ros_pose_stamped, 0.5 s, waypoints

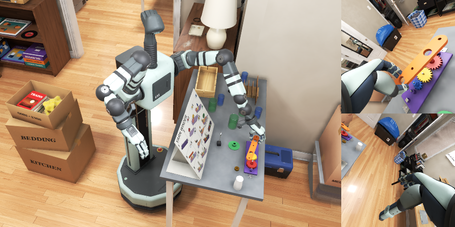R 382 -411 406, 0 0 -100, 100 0 0, 81, tips 13 -10 103, 18 89 104, 3 90 105, -11 90 102. L 639 211 111, 3 -7 -100, -97 -25 -1, 26, tips 13 -20 104, 19 -59 105, 5 -58 104, -9 -36 46. Base. Camera 990 -905 1382, -47 53 -71, 74 67 1
right_pose: {position: {x: 0.3824, y: -0.4115, z: 0.4056}, orientation: {x: -0.707, y: -0.707, z: 0.000, w: 0.001}}
right_gripper: {position: 0.0806}
right_thumb: {thumb_x: 0.0125, thumb_y: -0.0104, thumb_z: 0.1033}
right_index: {index_x: 0.0177, index_y: 0.0890, index_z: 0.1043}
right_middle: {middle_x: 0.0033, middle_y: 0.0896, middle_z: 0.1053}
right_ring: {ring_x: -0.0105, ring_y: 0.0899, ring_z: 0.1022}
left_pose: {position: {x: 0.6391, y: 0.2113, z: 0.1109}, orientation: {x: 0.791, y: -0.611, z: 0.032, w: 0.016}}
left_gripper: {position: 0.0259}
left_thumb: {thumb_x: 0.0125, thumb_y: -0.0201, thumb_z: 0.1043}
left_index: {index_x: 0.0192, index_y: -0.0589, index_z: 0.1051}
left_middle: {middle_x: 0.0048, middle_y: -0.0584, middle_z: 0.1045}
left_ring: {ring_x: -0.0087, ring_y: -0.0363, ring_z: 0.0464}
base: {forward: 0.0000, left: 0.0000, turn_left: 0.000}

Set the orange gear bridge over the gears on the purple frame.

right_pose: {position: {x: 0.3826, y: -0.4116, z: 0.4055}, orientation: {x: -0.707, y: -0.707, z: -0.001, w: 0.000}}
left_pose: {position: {x: 0.6456, y: 0.2066, z: 0.0861}, orientation: {x: 0.851, y: -0.524, z: 0.040, w: 0.014}}
left_gripper: {position: 0.0114}
left_thumb: {thumb_x: 0.0167, thumb_y: -0.0516, thumb_z: 0.0914}
left_index: {index_x: 0.0176, index_y: -0.0417, index_z: 0.0999}
left_middle: {middle_x: 0.0045, middle_y: -0.0436, middle_z: 0.0986}
left_ring: {ring_x: -0.0086, ring_y: -0.0359, ring_z: 0.0468}
base: {forward: 0.0001, left: 0.0000, turn_left: 0.000}
